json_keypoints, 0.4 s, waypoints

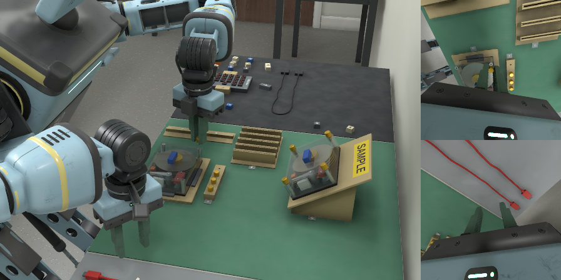R 390 -318 72, 0 0 -100, -65 -76 0, 39. L 414 65 81, 0 1 -100, 93 -36 0, 12. Base. Camera 715 -1060 765, -20 83 -51, 97 23 0
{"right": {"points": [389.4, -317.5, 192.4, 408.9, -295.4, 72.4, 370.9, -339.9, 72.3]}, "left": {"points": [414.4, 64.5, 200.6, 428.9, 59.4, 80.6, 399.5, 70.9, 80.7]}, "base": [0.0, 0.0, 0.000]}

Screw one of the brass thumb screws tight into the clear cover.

{"right": {"points": [389.3, -317.4, 192.4, 408.9, -295.2, 72.5, 370.8, -339.8, 72.4]}, "left": {"points": [414.4, 64.2, 197.8, 423.8, 61.1, 77.8, 404.9, 68.3, 77.9]}}
